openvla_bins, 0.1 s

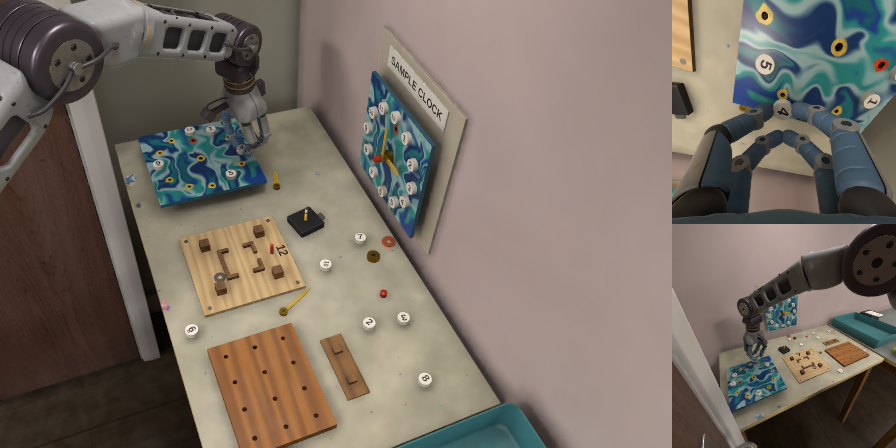R -182 -169 1289, -1 62 79, -68 -58 45, 17, tips 18 -17 146, 18 15 146, -18 3 146, -18 -7 146. Base. Camera 1723, 7 -68 -73

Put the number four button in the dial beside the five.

128 128 129 128 128 128 5 128 128 128 128 128 128 128 128 128 128 128 128 128 128 128
